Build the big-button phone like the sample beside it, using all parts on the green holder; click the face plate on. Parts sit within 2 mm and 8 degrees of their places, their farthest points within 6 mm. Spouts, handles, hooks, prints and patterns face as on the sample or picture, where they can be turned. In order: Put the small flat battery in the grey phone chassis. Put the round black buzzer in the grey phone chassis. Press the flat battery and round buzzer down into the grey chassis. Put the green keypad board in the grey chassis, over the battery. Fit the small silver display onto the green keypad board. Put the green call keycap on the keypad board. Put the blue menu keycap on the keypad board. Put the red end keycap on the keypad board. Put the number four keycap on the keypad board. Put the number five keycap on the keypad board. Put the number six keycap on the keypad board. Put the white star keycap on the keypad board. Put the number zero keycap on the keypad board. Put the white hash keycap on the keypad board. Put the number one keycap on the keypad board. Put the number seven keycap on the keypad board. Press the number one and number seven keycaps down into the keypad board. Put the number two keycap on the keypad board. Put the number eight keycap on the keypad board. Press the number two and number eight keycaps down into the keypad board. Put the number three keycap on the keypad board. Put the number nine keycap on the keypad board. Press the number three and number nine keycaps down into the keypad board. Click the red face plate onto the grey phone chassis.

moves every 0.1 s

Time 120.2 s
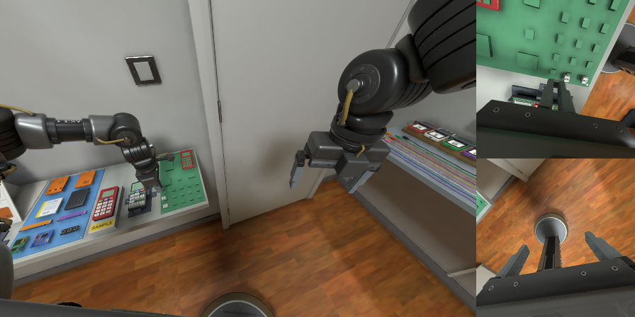C544 R545572301500600500600500493110e606491287 L416638345500600500534500406010e376543311

L452490471500499500500e459493461
L458494474e465499464
L467498479e474502471
L480503487e485503483
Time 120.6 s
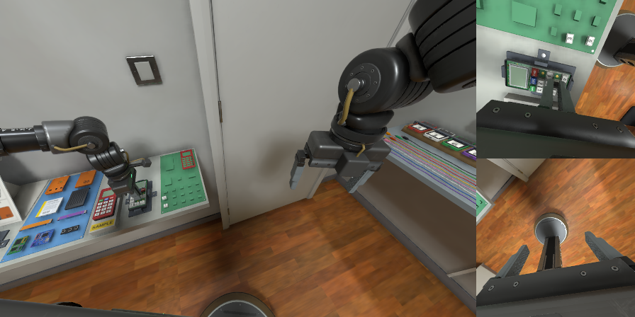C544 R545572301500600500600500493110e606491287 L401636336500600500535500406010e363542297

L491506495e495502494
L498506500
hold
hold
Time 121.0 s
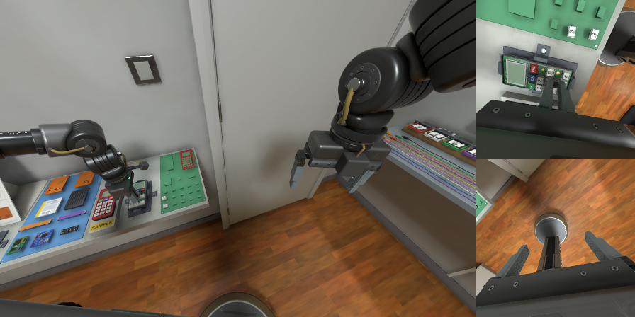C544 R545572301500600500600500493110e606491286 L399638335500600500534500406010e361542295

hold
L500502499
L500504500
L500505500
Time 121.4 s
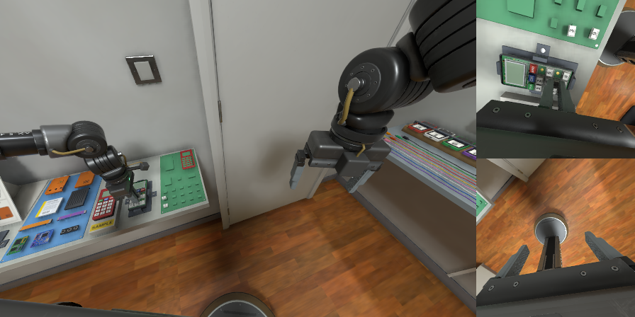C544 R545572301500600500600500493110e606491287 L399639335500600500535500406010e361543296

L500505500
hold
hold
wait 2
L500501500
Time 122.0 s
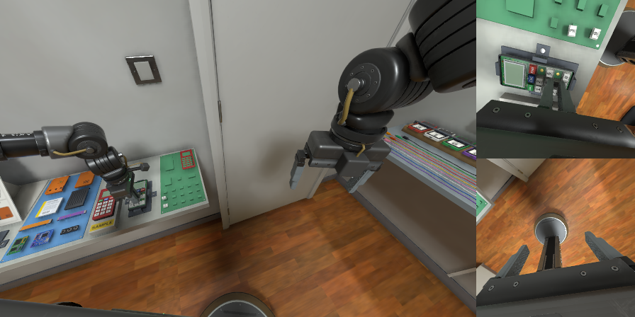C544 R545572301500600500600500493110e606491287 L399639335500600500535500406010e361543296

L500500500500500500510
hold
hold
hold
hold
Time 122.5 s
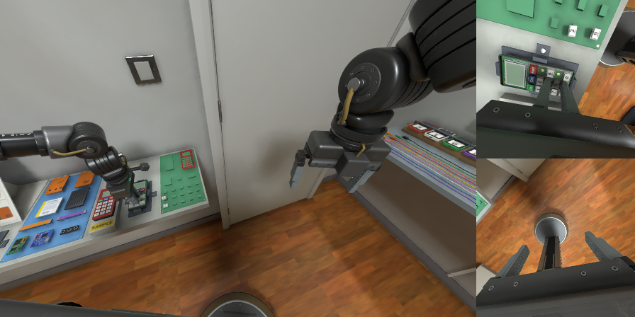C544 R545572301500600500600500493110e606491287 L399639335500600500535500406020e361543296

L500496500
L500493501
L498494507
L496498512
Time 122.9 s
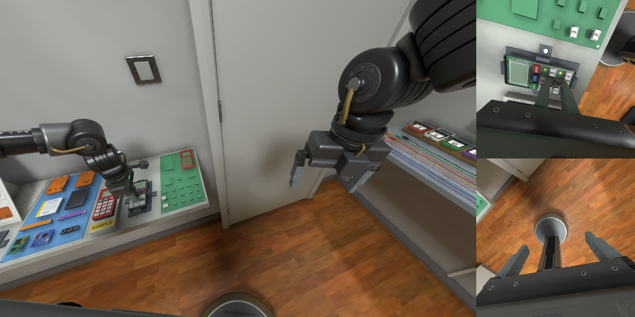C544 R545572301500600500600500493110e606491287 L398637337500600500535500406020e361542296

L497503510
L498507505
L499512501
L499513500
